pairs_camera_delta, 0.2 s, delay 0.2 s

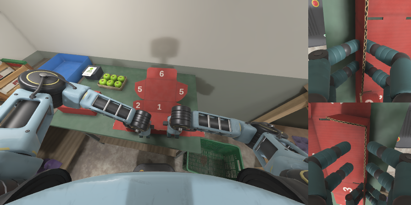R 95 137 549, 2 39 92, -8 92 -39, 22, tips 19 -20 130, 19 18 129, -19 18 129, -19 -18 129. L -47 160 595, 2 41 91, 7 -91 41, 0, tips 19 8 128, 19 -6 127, -19 -6 128, -19 8 128. Base. Head 0 55. Camera 639, 0 -57 -82

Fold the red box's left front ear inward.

R: position x=-2 y=+1 z=+0 rotation rx=-0.2 ry=-0.1 rz=+0.1 grip=+5 thumb thumb_x=+0 thumb_y=-3 thumb_z=+1 index index_x=+0 index_y=+3 index_z=+2 middle middle_x=+0 middle_y=+3 middle_z=+2 ring ring_x=+0 ring_y=-3 ring_z=+2 | L: position x=-1 y=+3 z=+6 rotation rx=-0.1 ry=-0.2 rz=+0.1 thumb thumb_x=+0 thumb_y=-7 thumb_z=-3 index index_x=+0 index_y=+12 index_z=-5 middle middle_x=+0 middle_y=+12 middle_z=-5 ring ring_x=+0 ring_y=-14 ring_z=-7 | base forward=+0 left=+0 turn_left=+0.0
